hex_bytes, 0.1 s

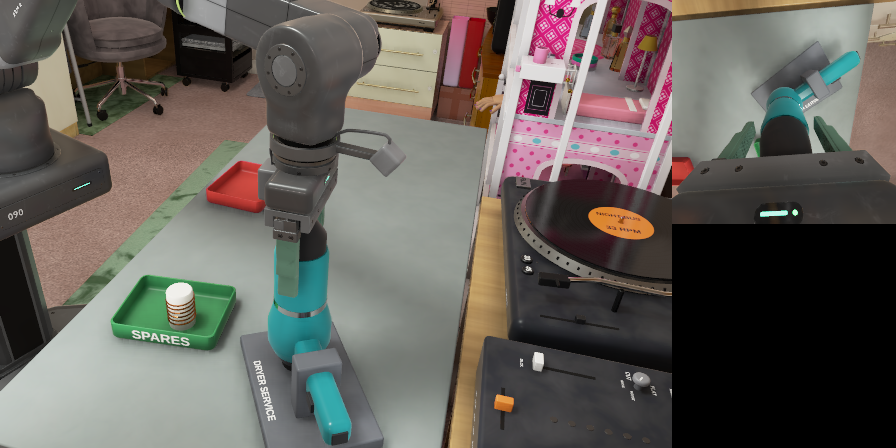R -18 388 550, 0 100 0, -24 0 -97, 84. Camera 1356, 3 52 85, 100 -5 0

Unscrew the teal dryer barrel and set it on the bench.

8007FF8007F57FE8003C8
